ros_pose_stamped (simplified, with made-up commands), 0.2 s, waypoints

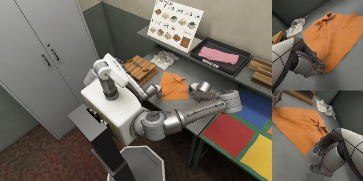R 655 -87 849, 0 0 -100, 51 86 0, 31, tips 15 27 134, 26 74 135, 7 74 135, -11 44 71. L 499 128 810, -1 0 -100, -90 -43 0, 0, tips 18 -46 135, 27 -52 135, 9 -54 136, -11 -47 60. Base. Camera -182 -551 2050, 37 53 -76, 71 -69 -14
right_pose: {position: {x: 0.6552, y: -0.0874, z: 0.8487}, orientation: {x: 0.265, y: 0.964, z: 0.000, w: 0.003}}
right_gripper: {position: 0.0306}
right_thumb: {thumb_x: 0.0147, thumb_y: 0.0273, thumb_z: 0.1339}
right_index: {index_x: 0.0258, index_y: 0.0742, index_z: 0.1354}
right_middle: {middle_x: 0.0069, middle_y: 0.0738, middle_z: 0.1351}
right_ring: {ring_x: -0.0106, ring_y: 0.0436, ring_z: 0.0715}
left_pose: {position: {x: 0.4993, y: 0.1276, z: 0.8099}, orientation: {x: 0.846, y: -0.534, z: -0.003, w: 0.000}}
left_gripper: {position: 0.0000}
left_thumb: {thumb_x: 0.0177, thumb_y: -0.0456, thumb_z: 0.1347}
left_index: {index_x: 0.0269, index_y: -0.0516, index_z: 0.1349}
left_middle: {middle_x: 0.0093, middle_y: -0.0541, middle_z: 0.1365}
left_ring: {ring_x: -0.0107, ring_y: -0.0468, ring_z: 0.0603}
base: {forward: 0.0000, left: 0.0000, turn_left: 0.000}

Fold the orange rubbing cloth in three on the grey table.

right_pose: {position: {x: 0.6561, y: -0.0659, z: 0.8398}, orientation: {x: 0.250, y: 0.968, z: 0.000, w: 0.002}}
right_gripper: {position: 0.0309}
right_thumb: {thumb_x: 0.0146, thumb_y: 0.0271, thumb_z: 0.1339}
right_index: {index_x: 0.0258, index_y: 0.0742, index_z: 0.1355}
right_middle: {middle_x: 0.0069, middle_y: 0.0745, middle_z: 0.1353}
right_ring: {ring_x: -0.0106, ring_y: 0.0429, ring_z: 0.0715}
left_pose: {position: {x: 0.5001, y: 0.1261, z: 0.8092}, orientation: {x: 0.845, y: -0.534, z: -0.003, w: 0.001}}
left_thumb: {thumb_x: 0.0197, thumb_y: -0.0676, thumb_z: 0.1257}
left_index: {index_x: 0.0228, index_y: -0.0424, index_z: 0.1308}
left_middle: {middle_x: 0.0058, middle_y: -0.0429, middle_z: 0.1299}
base: {forward: -0.0001, left: 0.0002, turn_left: 0.000}
